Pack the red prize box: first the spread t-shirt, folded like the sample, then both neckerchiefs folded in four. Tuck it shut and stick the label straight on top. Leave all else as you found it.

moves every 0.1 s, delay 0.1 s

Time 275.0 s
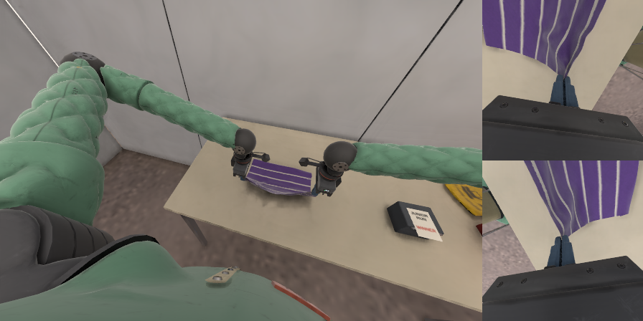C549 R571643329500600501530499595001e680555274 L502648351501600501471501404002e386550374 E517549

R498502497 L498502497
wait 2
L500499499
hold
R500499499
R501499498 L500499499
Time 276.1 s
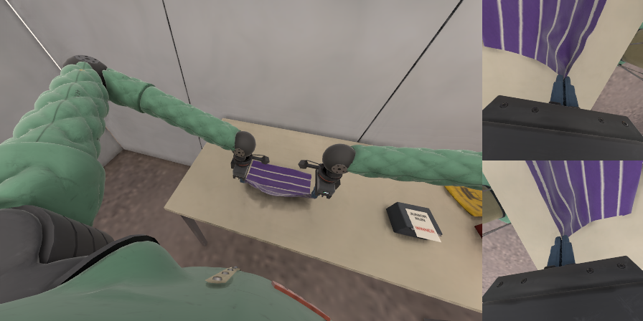C549 R571644328500600500530500595001e680555274 L501650350501600500471500404002e386550374 E517549

R501491507501500500500 L502492506501500500500
R503488511 L503488510502500500500
R504485514502500499500 L504485514
R505481517 L505481517502500499500
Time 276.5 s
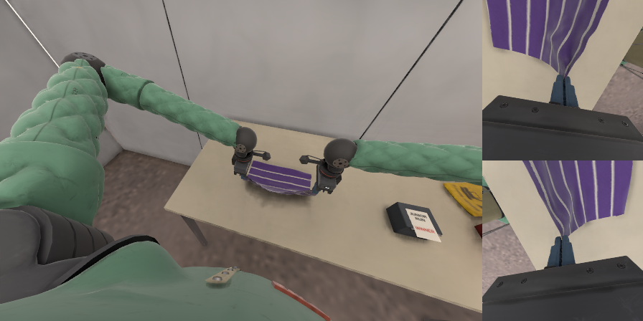C549 R572640332500600501530499595001e680554274 L503646353501600501471501404002e386549374 E517549

R506479519502500499500 L505479519502500499500
R506478520503500499500 L506479520503500499500
R506478521 L506479521e505486501
R505478520502500500500 L506478521502500500500e504486501
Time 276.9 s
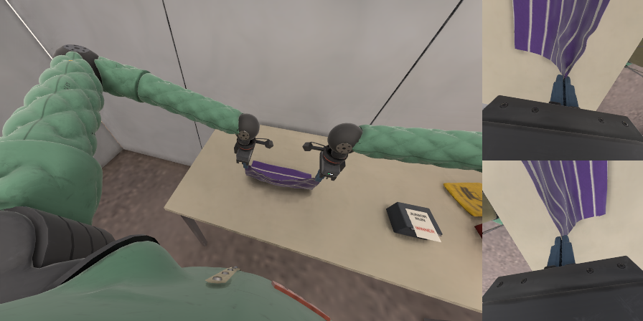C549 R575632341502600505530495595001e679549275 L505638362502600505471505405002e385544374 E517549

R506478521503500499500 L506477521503500499500e504490500
R506478520503500499500 L506478520503500499500
R506478520502500499500e497489506 L506478520502500499500
R506479521503500499500e495488507 L506478521502500499500
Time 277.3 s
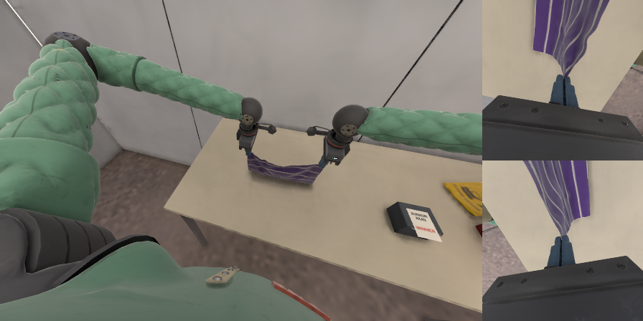C549 R578622350503600508530492595001e679545275 L508628372503600508471508405002e386537373 E517549

R506479521503500499500 L506479521503500500500
R506479521502500499500 L506480520503500500500
R506478521503500499500 L507478522503500499500e507490502
R506479521503500499500 L506480521503500499500e507491502
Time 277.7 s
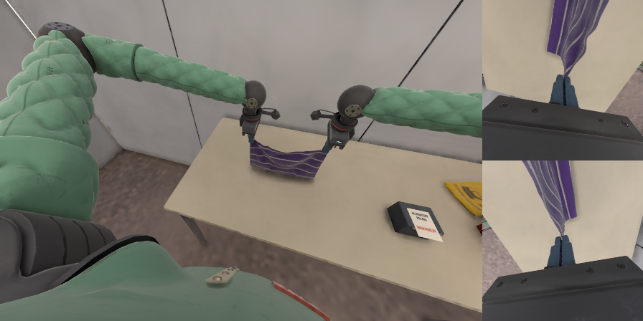C549 R581612360504599511530488595001e677538277 L511618382504599512471512405002e387533373 E517549

R506479521503499499500 L506479521503500499500e507493502
R507479521503500499500 L506479521503500499500e507494502
R507478522503500499500 L506478522503500499500
R506479521 L506479521503500499500
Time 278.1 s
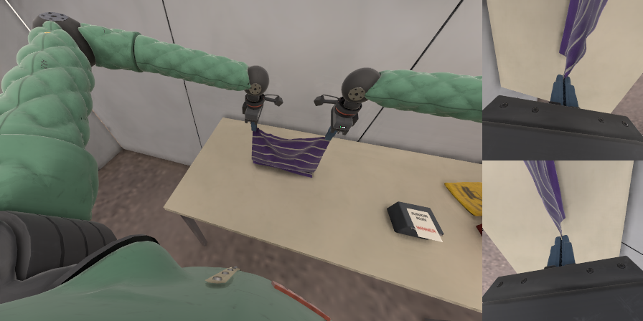C549 R584604370505599516529484594001e676535278 L514610391505599516471516406002e388528373 E517549

R506480522503500499500 L506479522503500499500
R506482523504500499500 L507482523504500499500
R507484524505500499500 L508485524505500499500e511495504
R507487523506500498500 L507488523506500498500
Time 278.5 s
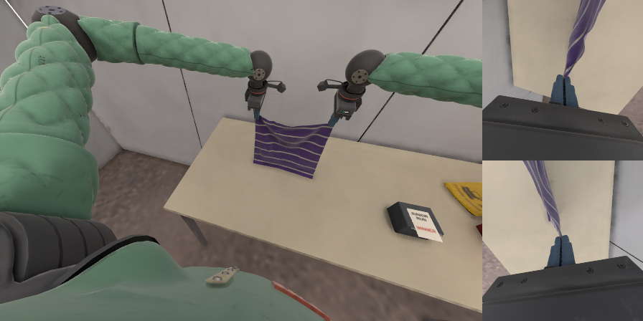C549 R587596380506598520529479594001e674532281 L517602402506598520471521407002e390526373 E517549

R507491521506500498500e494499510 L506491521506500498500
R505494516505500498500e495498508 L504493516505499498500
R503495511504500499500 L503495511
L502497505502500499500
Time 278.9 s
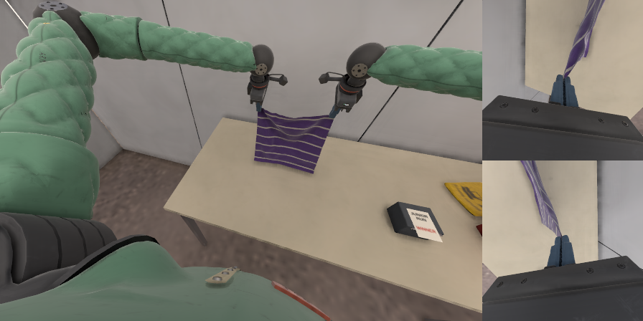C549 R590593388509596526528472592001e673530283 L520599410508596527472528408002e392524373 E517549

R500497501
hold
hold
hold
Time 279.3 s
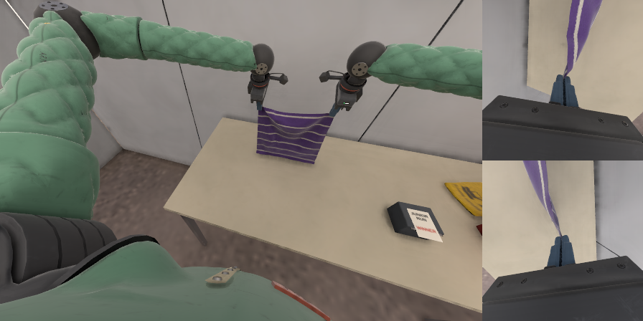C549 R590593390509596528528471591001e673530283 L520598411509595529472530409002e392524373 E517549

hold
L499498499
hold
hold
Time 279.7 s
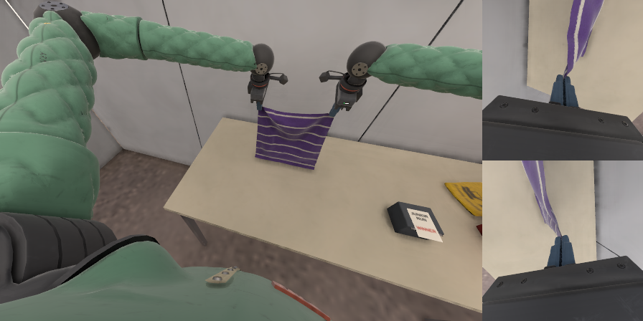C549 R590593390509596528528471591001e673530283 L520598411509595528472530409002e392524373 E517549

hold
hold
hold
hold
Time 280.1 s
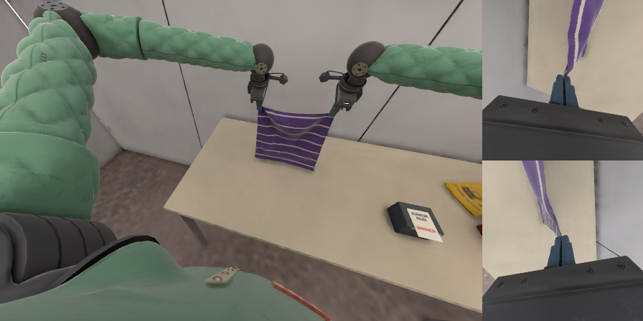C549 R590593390509596528528471591001e673530283 L520598411509595528472530409002e392524373 E517549

hold
hold
hold
hold
